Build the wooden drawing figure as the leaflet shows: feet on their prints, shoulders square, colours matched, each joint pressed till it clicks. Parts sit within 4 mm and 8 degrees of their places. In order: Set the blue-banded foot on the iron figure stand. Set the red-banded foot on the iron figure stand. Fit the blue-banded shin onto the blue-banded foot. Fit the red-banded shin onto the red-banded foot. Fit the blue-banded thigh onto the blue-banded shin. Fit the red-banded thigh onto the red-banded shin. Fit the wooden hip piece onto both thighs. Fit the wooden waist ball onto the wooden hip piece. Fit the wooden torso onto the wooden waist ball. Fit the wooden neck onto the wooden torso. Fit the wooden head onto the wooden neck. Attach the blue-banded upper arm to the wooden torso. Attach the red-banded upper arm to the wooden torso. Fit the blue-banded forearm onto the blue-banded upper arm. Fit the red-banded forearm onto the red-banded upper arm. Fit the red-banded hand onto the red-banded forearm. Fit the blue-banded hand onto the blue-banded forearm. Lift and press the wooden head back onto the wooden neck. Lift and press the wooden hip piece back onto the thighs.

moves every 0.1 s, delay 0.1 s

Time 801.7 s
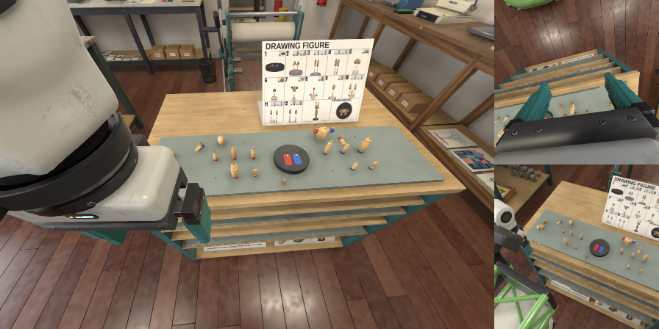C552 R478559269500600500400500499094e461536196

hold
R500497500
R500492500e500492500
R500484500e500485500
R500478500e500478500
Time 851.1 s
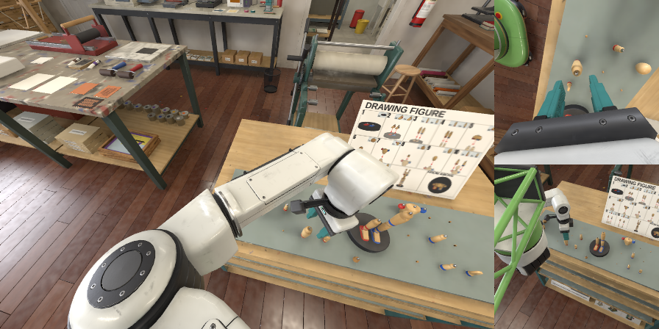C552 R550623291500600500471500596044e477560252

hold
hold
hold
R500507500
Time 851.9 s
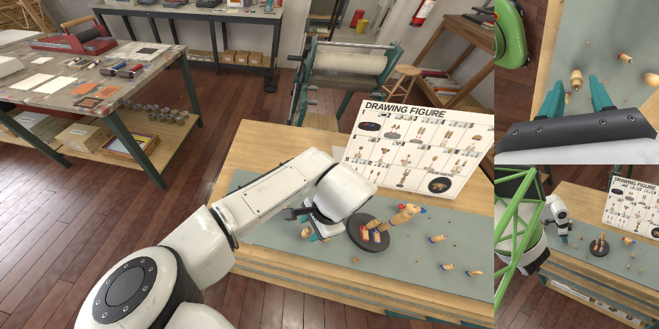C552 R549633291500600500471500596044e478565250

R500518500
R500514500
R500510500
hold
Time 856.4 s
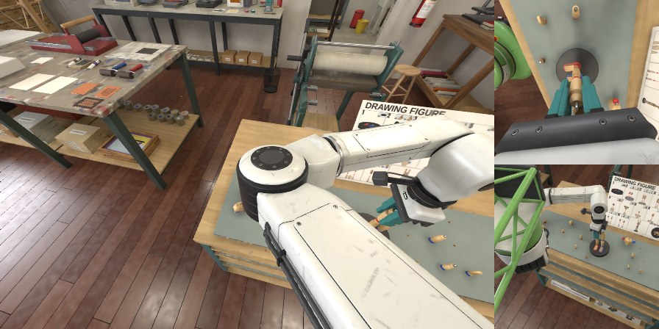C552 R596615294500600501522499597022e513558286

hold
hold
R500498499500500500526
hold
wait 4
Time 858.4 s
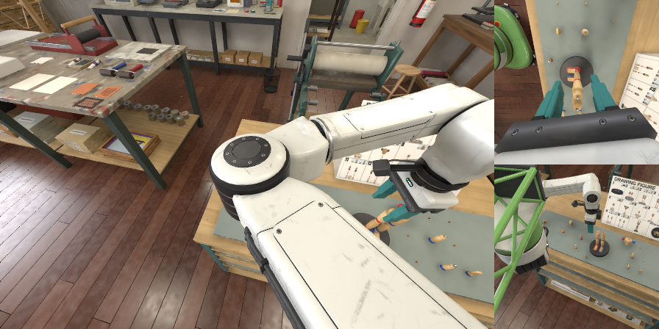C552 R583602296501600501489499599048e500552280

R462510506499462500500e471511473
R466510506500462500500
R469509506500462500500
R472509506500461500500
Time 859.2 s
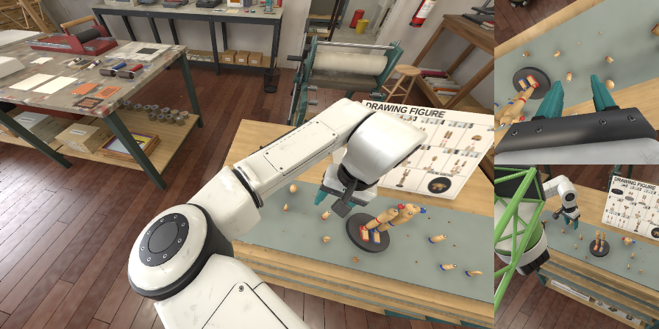C552 R556610302500600501405499531048e484563260

R477509506500461500500e489498486
R477509506500462500500e489497486
R476508505500462500500e492505484
R477509505500461500500e494512483
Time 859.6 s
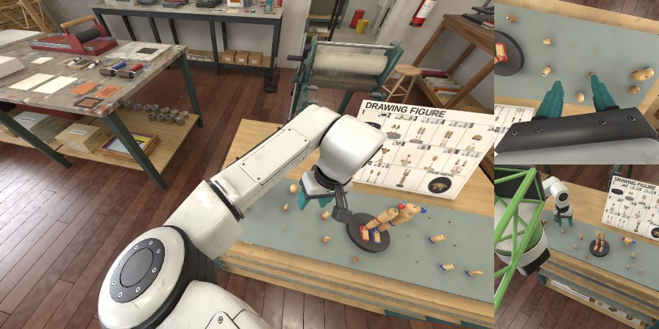C552 R546615304500600500403500475048e480564254

R476509505500461500500e495513483
R475509506500462500500e496513483
R474509506500462500500e497513483
R472510506500461500500e498513484
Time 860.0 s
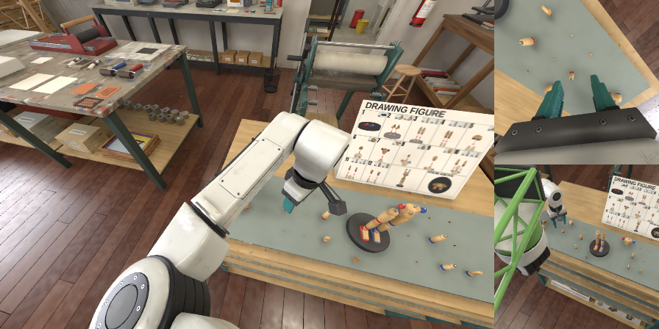C552 R535619306500600500433500426048e478569246

R470510506500461500500e498513484
R468511507501462500500e498512483
R464512508501463500500
R458513509500463500500
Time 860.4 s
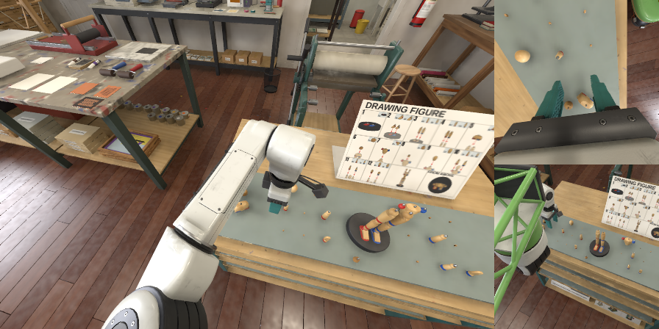C552 R522623309500600500484500401048e477575239

R456516510500467500500
R456518510500474501500e499505491
R463518508500483501500e499502494
R477517505e501503496
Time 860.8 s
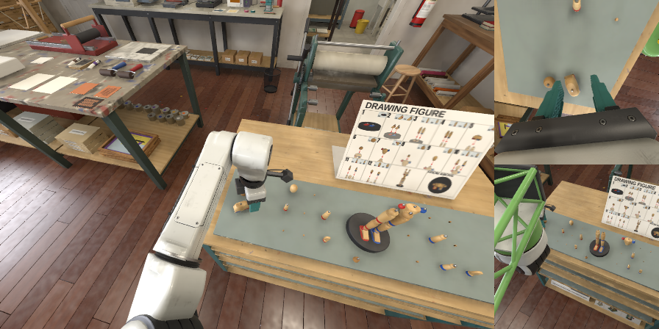C552 R503630313500600500528500404048e477578235

R489513503501498500500e502504498
hold
hold
hold
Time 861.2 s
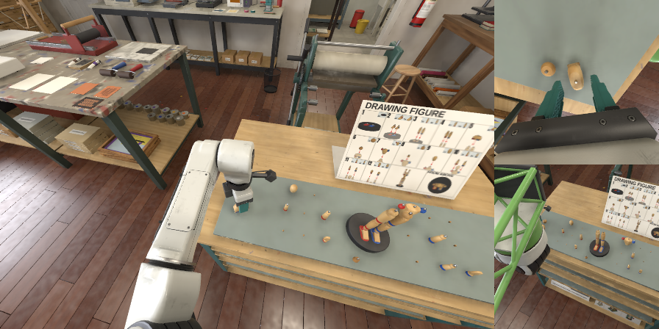C552 R499635315500600500532500405048e478579234

R500500500
R500501500
R500508500500499500500
R500515500500497500500
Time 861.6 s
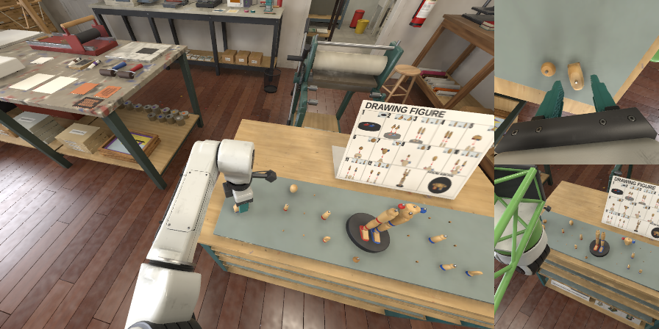C552 R499636315500600500532500405048e478579234

R500518501
R500518501500498500500
R500515500
R500510499
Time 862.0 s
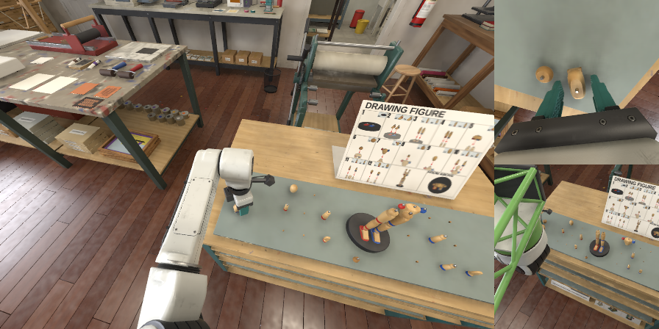C552 R499644315500600500535500406048e480583234

R500505500
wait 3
R500499500500500500460
R500499500500500500460
R500500499500500500460
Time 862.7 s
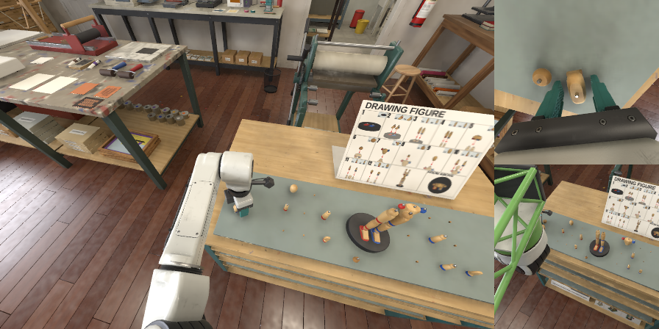C552 R499645315500600500535500406048e481584234

R500500499
hold
R500499500500500500461
hold
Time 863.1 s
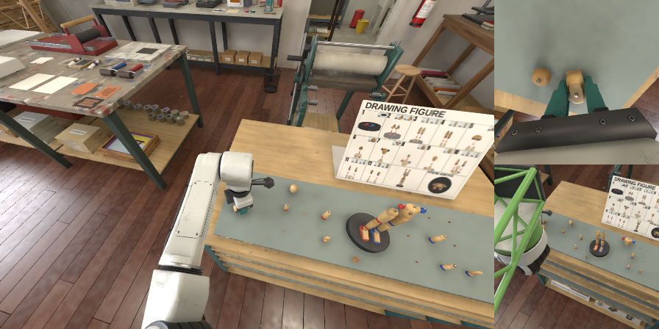C552 R499645315500600500535500406027e481584234

hold
R500495500
R501488500500501500500e495492502
R508480498500506500500
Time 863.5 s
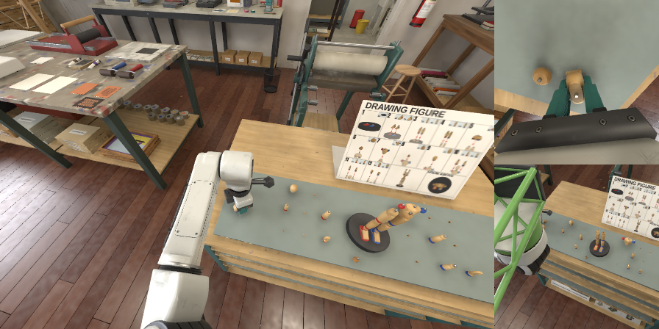C552 R499643315500600500534500406027e480582234

R520475495500515500500
R531474493500524500500
R539476492499532500500
R541479491499537500500e497486513
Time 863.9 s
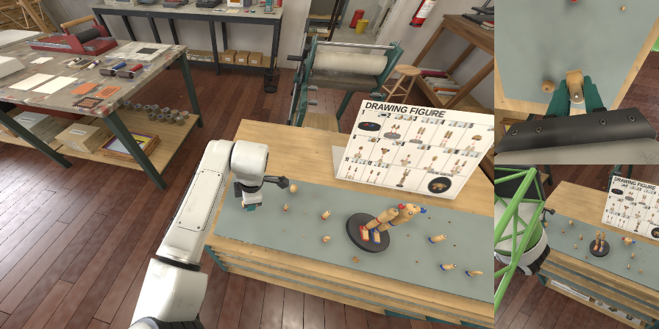C552 R511632312500600500502500400027e478578236

R540482491500538500500e497484515
R536483492500538500500
R534485493499538500500
R530486493499538500500
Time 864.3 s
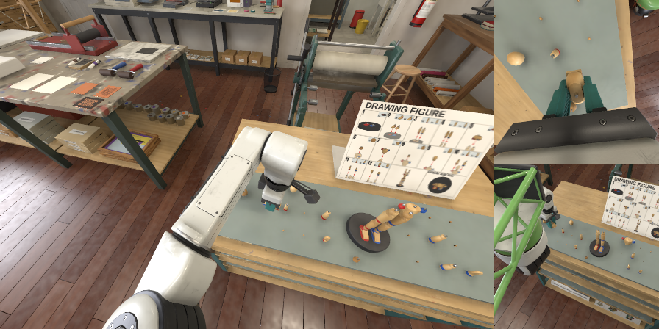C552 R527625309500600500448500415027e477572243

R528486494500539500500e501485516
R528486494500539499500e501483517
R526486495500538500500
R525487495500538500500
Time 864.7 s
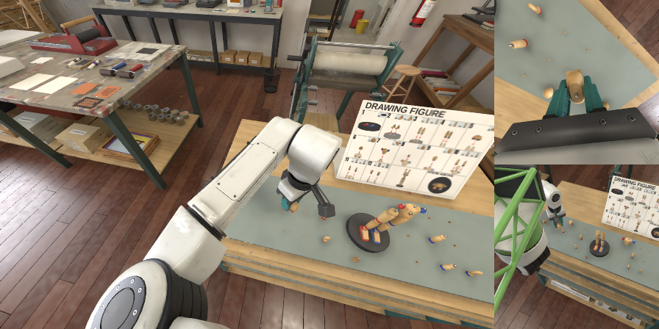C552 R538619306500600500410500457027e478565250

R525487495499539500500
R524487495499539500500e506484519
R525487494500538500500e506484518
R524487495500538499500e508485518
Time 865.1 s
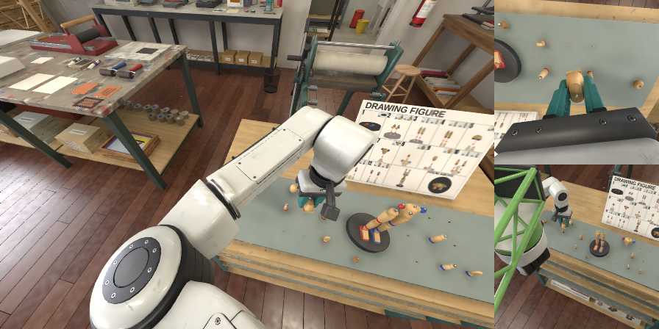C552 R549614304499600500401499513027e481559258

R525487495500539499500e510486519
R525486495500539500500
R526486494500538500500
R527485494500538500500
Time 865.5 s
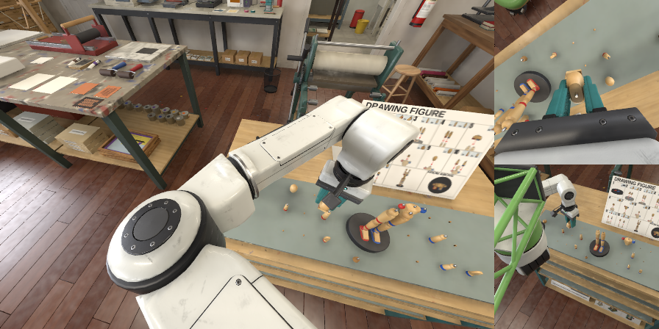C552 R560608302500600500424500565027e485554266

R529485494500538500500
R532485493500538500500e520484524
R535486492500538500500
R540485491500538500500
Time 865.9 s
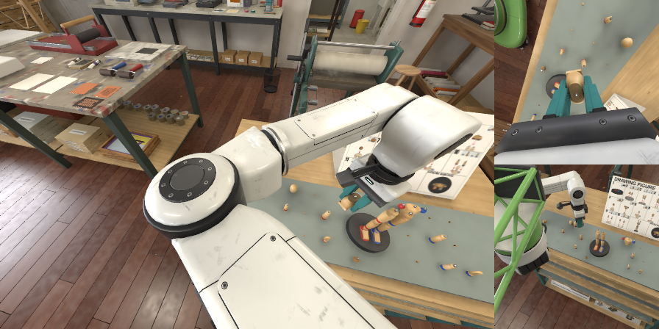C552 R573602299500600500470500596027e494547276

R546485490500537500500
R549487489500532500500
R547491490500524500500e543491526
R537496492500515499500e535494518
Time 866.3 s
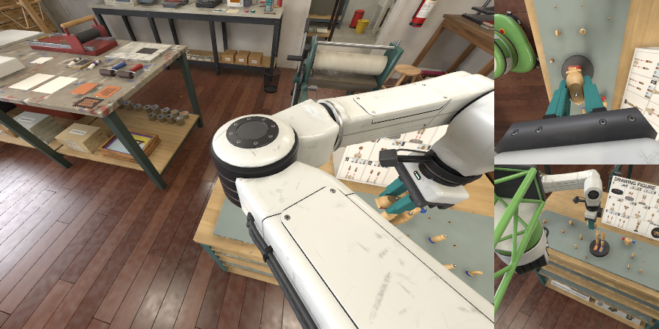C552 R593596295499600500517500599027e511543288

R525501495
R513504497
R505503498500500500500
hold
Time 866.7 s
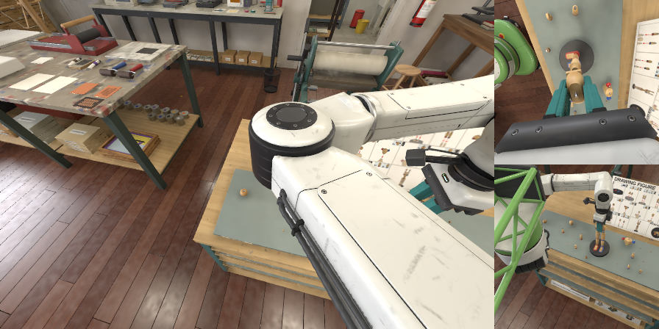C552 R600598293500600500522500597027e518544291

hold
hold
R499505501
R499510501499500500500
R500510500
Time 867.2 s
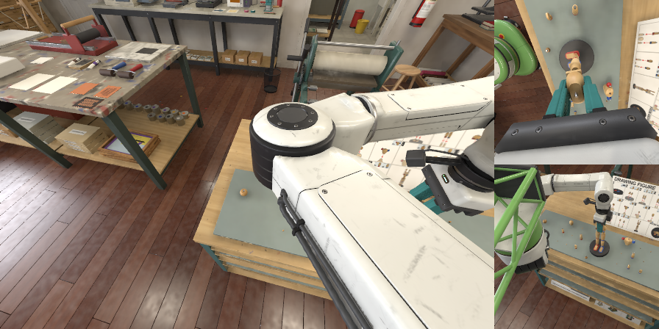C552 R600599293500600500523500597027e517545291

R500508500
R500507500
R500506500
R500505500
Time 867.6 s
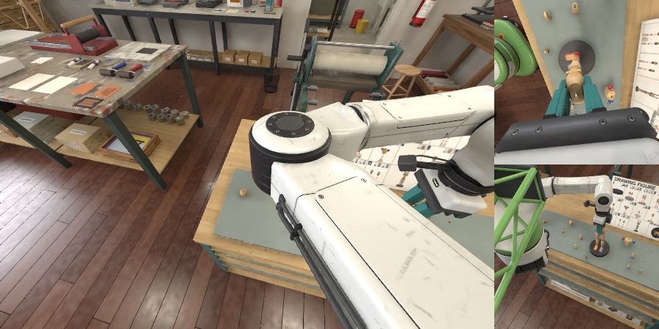C552 R600603294500600499523501597027e517547291

R500505500
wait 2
R500501500
R500499500
R500498500
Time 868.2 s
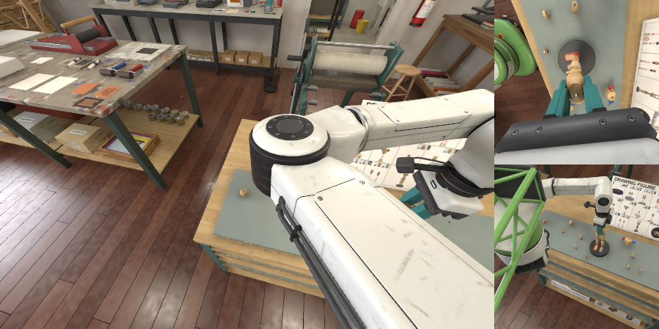C552 R600603294500600499523501597027e518548291

hold
hold
R500498500500500500521
hold
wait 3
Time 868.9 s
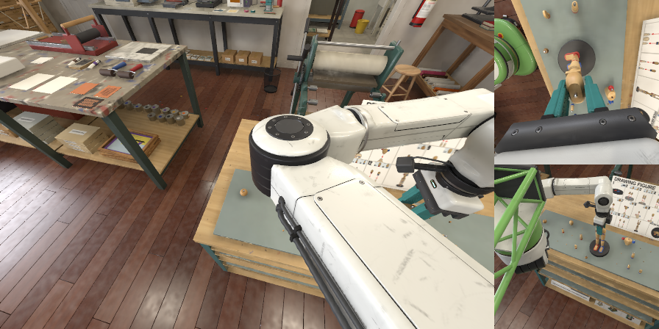C552 R600603294500600499523501597039e517548291

R500500499
R500496499
R500488500
R498481500500499500500
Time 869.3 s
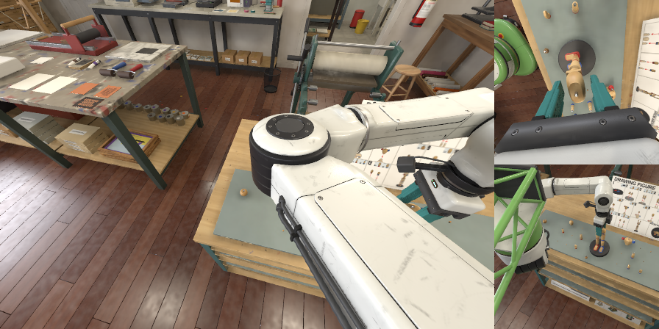C552 R600602294500600499523501597048e518546291

R494477501
R484482504500496500500e485487495
R471491507500493500500
R459502510500489500500
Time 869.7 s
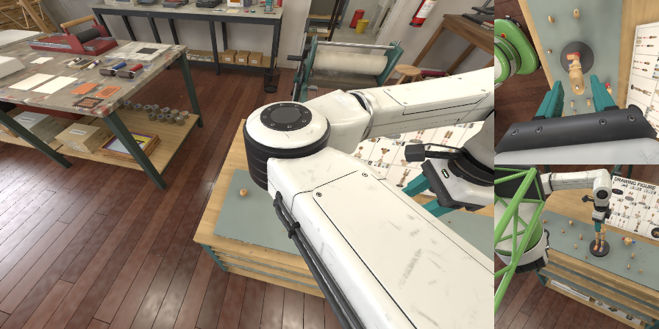C552 R595594295500600499518500598048e511542289

R452509512500486500500
R451513513500484500500e458507471
R453515514500483500500e463506471
R456516515500482501500
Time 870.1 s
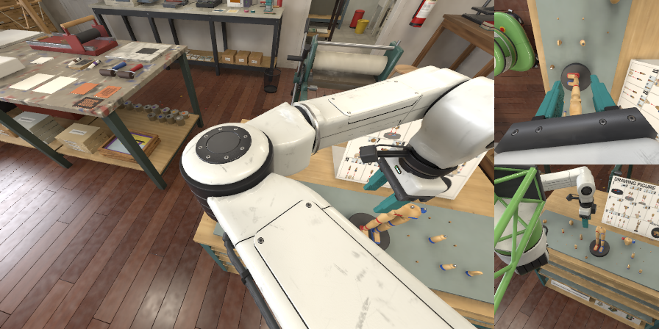C552 R575598300501600500497500600048e494545277

R460516515500481501500
R464516514500481500500
R466516514501481500500
R467517514501482501500
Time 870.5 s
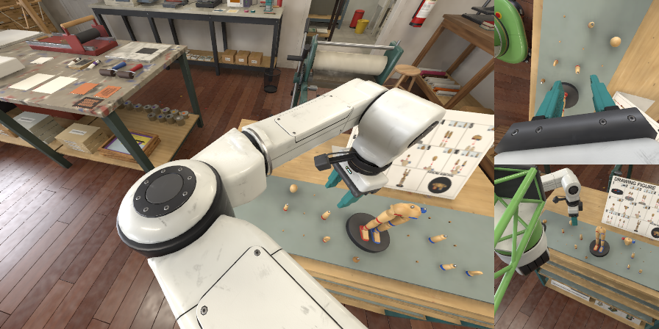C552 R558605306501600499470501595048e485550267

R468516513500482501500e487506483
R468516513500481500500e489505484
R467516513500481500500
R465517513500481500500
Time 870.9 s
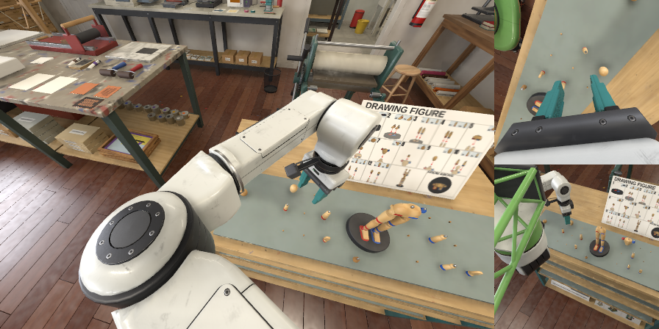C552 R545612312500600500445500583048e480553259

R463517514500481500500
R460517515501482500500
R457518516501483501500
R454519517500484501500e495505490
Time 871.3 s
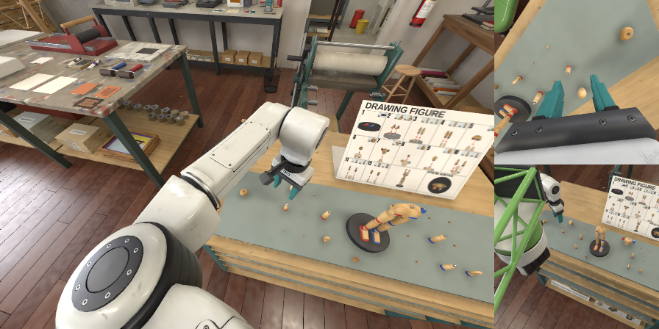C552 R528620318500600500424500565048e477558253

R453520518500485500500e497504493
R454520518500488500500
R458521517501492500500
R468522513501496501500
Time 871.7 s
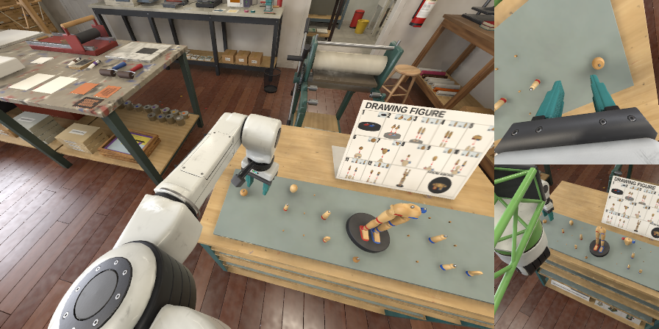C552 R508629326500600499413501549048e476560251

R480520508
R492514503
R498506501
R500501500500500500500
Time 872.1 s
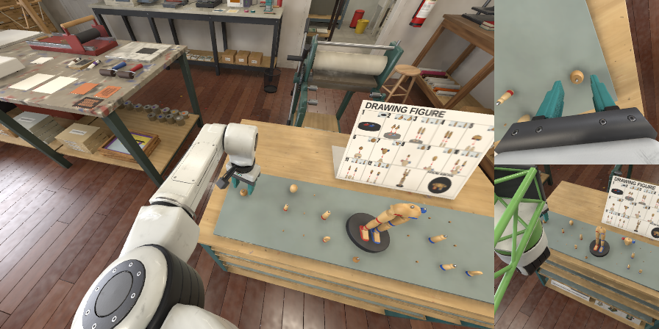C552 R501636329500600500412500547048e478563251

R500500500
hold
R500503500
R501509500
